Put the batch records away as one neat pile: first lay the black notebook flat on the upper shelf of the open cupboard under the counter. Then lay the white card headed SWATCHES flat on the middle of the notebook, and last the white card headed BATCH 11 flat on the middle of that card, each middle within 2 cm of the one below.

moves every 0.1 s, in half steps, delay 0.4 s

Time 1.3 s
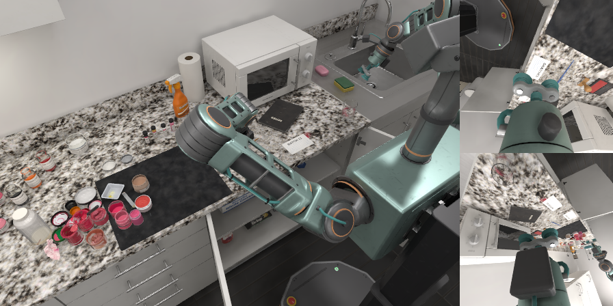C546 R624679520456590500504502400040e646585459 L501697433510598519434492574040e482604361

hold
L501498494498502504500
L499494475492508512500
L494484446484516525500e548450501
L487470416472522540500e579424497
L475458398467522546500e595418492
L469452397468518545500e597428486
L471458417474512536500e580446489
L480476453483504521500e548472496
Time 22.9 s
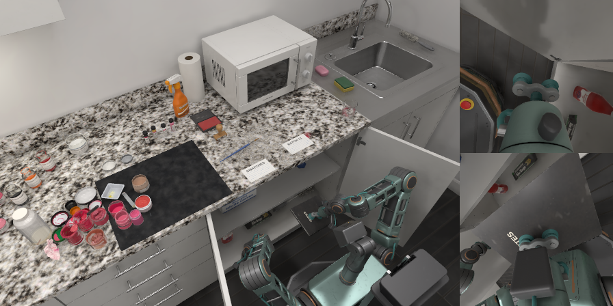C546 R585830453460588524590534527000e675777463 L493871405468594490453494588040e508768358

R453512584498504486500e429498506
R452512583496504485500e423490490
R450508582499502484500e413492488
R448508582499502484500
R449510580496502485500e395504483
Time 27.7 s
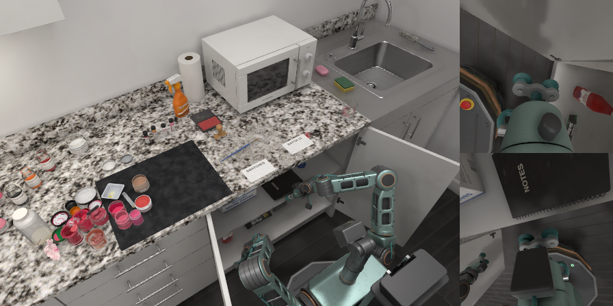C546 R562834483463588529584519551040e654774464 L493871405468594490453494588040e507768358

R514488462503488499500e512506508
R506494483
R502500496
hold
hold
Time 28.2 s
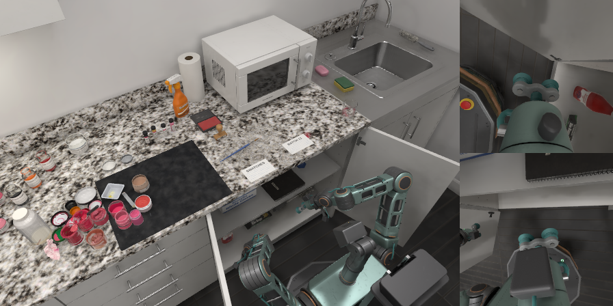C546 R571827461452583528568515572040e667772460 L493871405468594490453494588040e507768358

R500498500 L500498500
R500494500 L500494500
R500488500e499488502 L500488500e500488500
R500482500e499478502 L500480500e498478504
R500476500e499472502 L500476500e498472504
R500470500e500470500 L500470500e499470502
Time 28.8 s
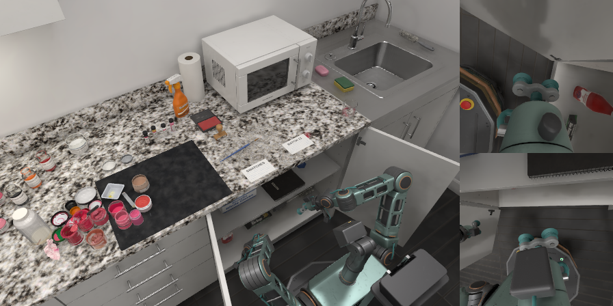C546 R571827460452584527568515572040e668773460 L493871405468594490453494588040e508768358

R500462500e500464500 L500464500e500464500
R500456500e501460498 L500456500e501460498
R500452500e502458496 L500452500e503456495
R500450500e502458496 L500450500e505456494
R500456500e501460498 L500456500e502458496
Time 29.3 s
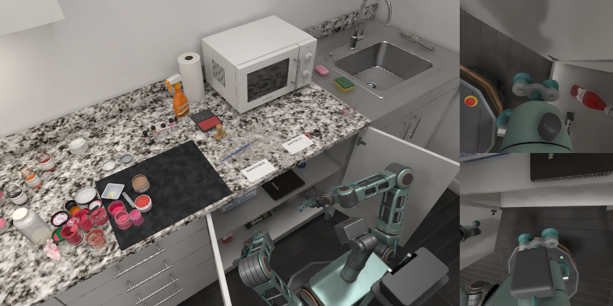C546 R571820460452584527568515572040e668767460 L493864405468594490453494588040e508762358

R500462500e500460500 L500462500e499460502
R500460500e500460500 L500460500e499460502
R500458500e500460500 L500458500e500460500
R500462500e499460502 L500462500e499460502
R500462500e499460502 L500462500e499460502
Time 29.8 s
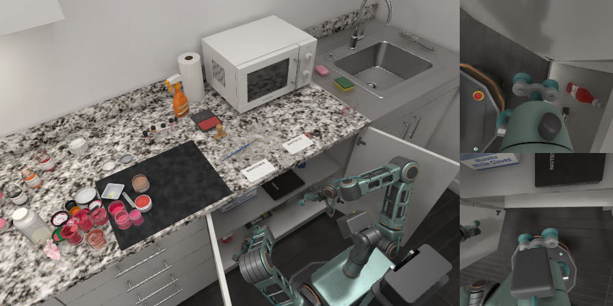C546 R571807460452584527568515572040e668756459 L493851405468594490453494588040e508751357

R500458500e500460500 L500458500e500460500
R500460500e500460500 L500460500e500460500
R500458500e500460500 L500460500e500460500
R500460500e500460500 L500460500e500460500
R500462500e500460500 L500460500e500460500
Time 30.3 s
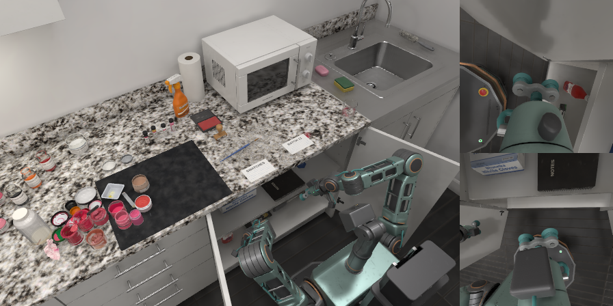C546 R571796460452584527568515572040e668744460 L493840405468594490453494588040e508740357

R500462500e500460500 L500462500e499460502
R500458500e500458500 L500458500e500460500
R500458500e500458500 L500458500e500458500
R500460500e500458500 L500460500e499458502
R500458500e500458500 L500458500e500458500
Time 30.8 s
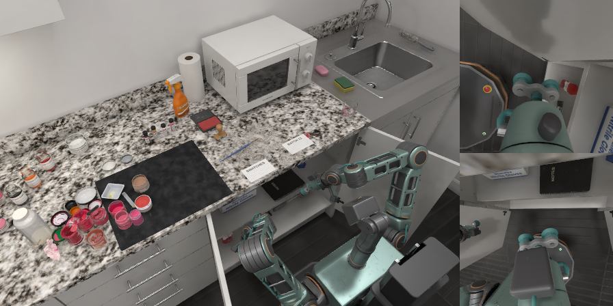C546 R571785460452584527568515572040e668733460 L493829405468594490453494588040e508728357

R500458500e500458500 L500458500e500458500
R500456500e500458500 L500456500e501458498
R500458500e500460500 L500458500e500458500
R500462500e500460500 L500462500e499460502
R500460500e500460500 L500460500e500460500
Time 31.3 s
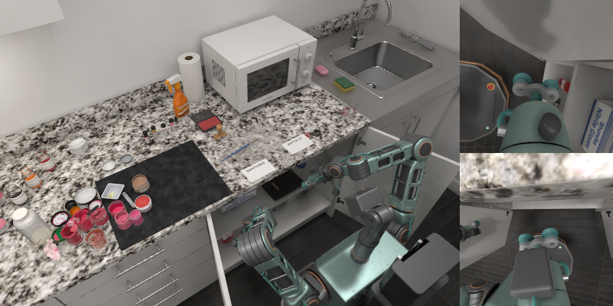C546 R571773460452584527568515572040e668722460 L493817405468594490453494588040e508717357

R500460500e500460500 L500460500e500460500
R500458500e500460500 L500458500e500460500
R500460500e500460500 L500462500e499460502
R500462500e500460500 L500460500e500460500
R500460500e500460500 L501460498e500460500
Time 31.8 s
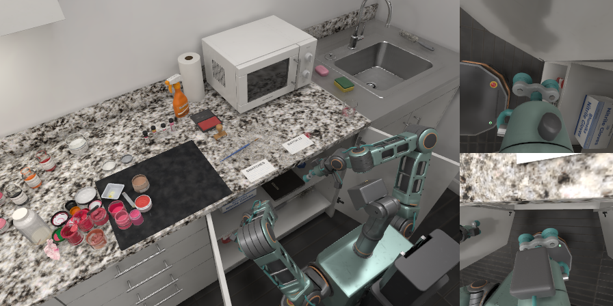C546 R571762460452584527568515572040e668710460 L493806405468594490453494588040e508706357

R500460500e500460500 L500460500e500460500
R500458500e500460500 L500460500e500460500
R500460500e500460500 L500460500e499460502
R501460498e500460500 L500458500e500458500
R500458500e500460500 L500458500e500458500
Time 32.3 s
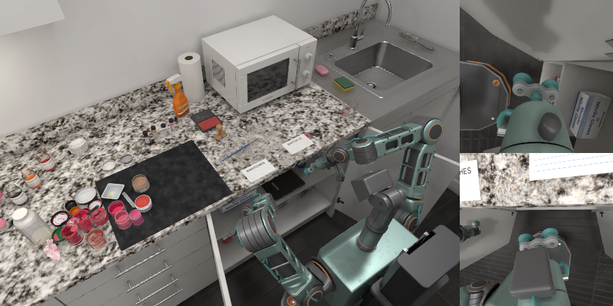C546 R571752460452584527568515572040e668699460 L493796404468594490453494588040e508695357

R500460500e500460500 L500460500e500460500
R500462500e500460500 L500460500e500460500
R500462500e500460500 L500462500e499460502
R500464500e499460502 L500464500e498462504
R500470500e497462505 L500470500e495464506
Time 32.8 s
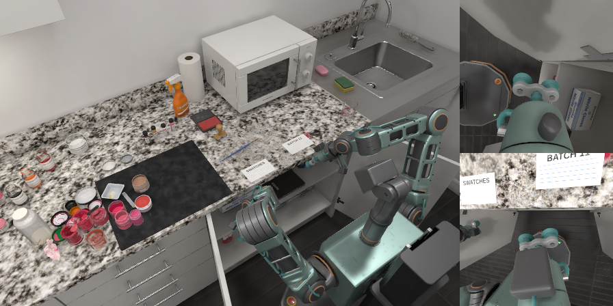C546 R571740460452584527568515572040e668688460 L493784405468594490453494588040e508683357

R500476500e498470504 L500478500e495470506
R502484501e501480503 L500484500e498482504
R502490501e500492500 L501490498e501490498
hold
L500498500
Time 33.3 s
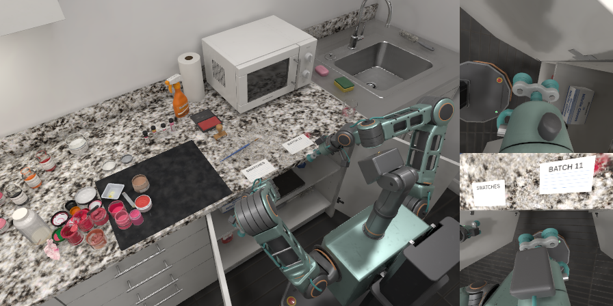C546 R571731460452584527568515572040e668677460 L493775405468594490453494588040e508673357

hold
hold
R480504500504494500500
R456512499507486499500
R429520500508482497500
R411522502508480497500
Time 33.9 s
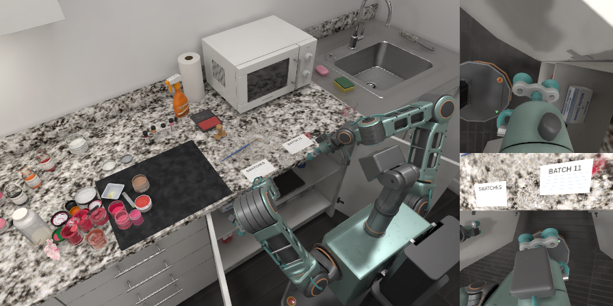C546 R571729460452584527568515572040e668675460 L493773405468594490453494588040e507670358

R402522500508478497500
R402524500508476497500
R402524500508476497500
R404524501508478497500e413520501
R411524502507480499500
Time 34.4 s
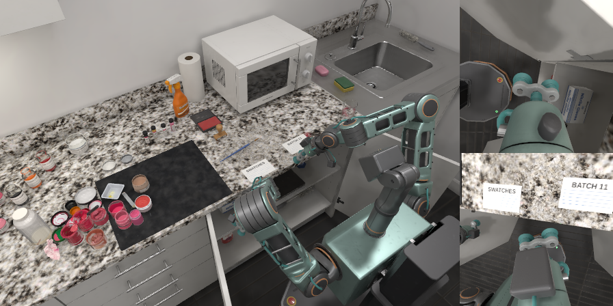C546 R555733460450583525557509582040e654674461 L493773405468594490453494588040e508670358

R420524500507480499500
R438524500506484501500
R458522500504490502500
R479512501502496501500
hold
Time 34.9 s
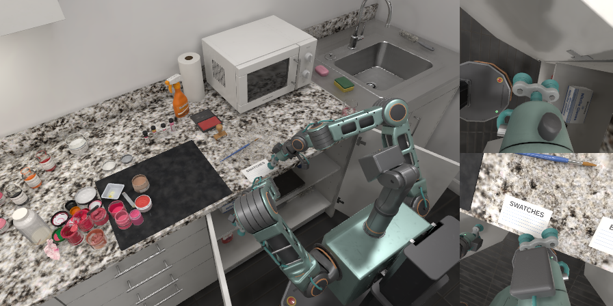C546 R529740460449583520539501592040e630678460 L493773405468594490453494588040e508670358

hold
R501498498
hold
hold
R500498500
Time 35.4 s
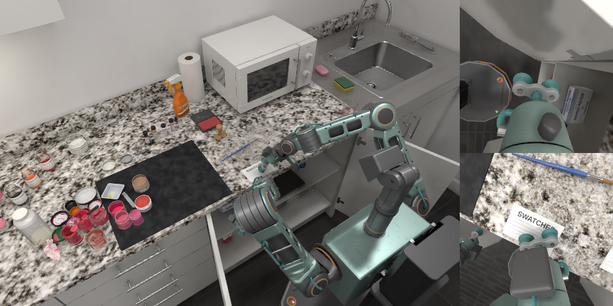C546 R521744460448583519533499595040e621681459 L493773405468594490453494588040e508670358

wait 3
R498502499498500495460
R495504497494500484500
R492506498491500478500
R490506498491500476500
R490506498491500476500
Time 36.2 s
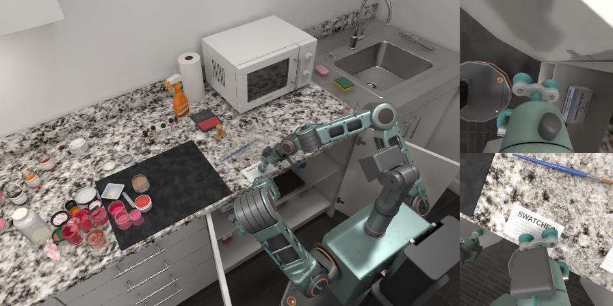C546 R521744460448583519533499595040e621681459 L493773405468594490453494588040e508670358

R493506497491500478500
R493508497491500478500
R492508498491502476500
R493508497492502480500
R496508498
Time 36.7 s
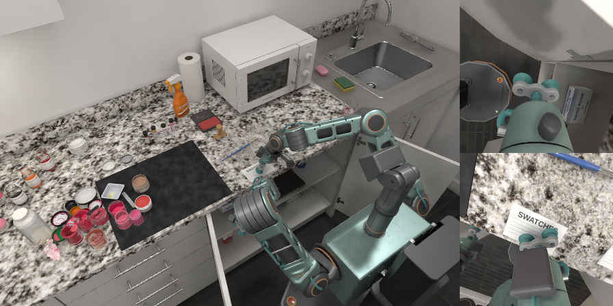C546 R519745459466593512533500595000e612682454 L493773405468594490453494588040e508670358

R500510500 L502498501
R502512501
R500512500
R500510500
R500510500
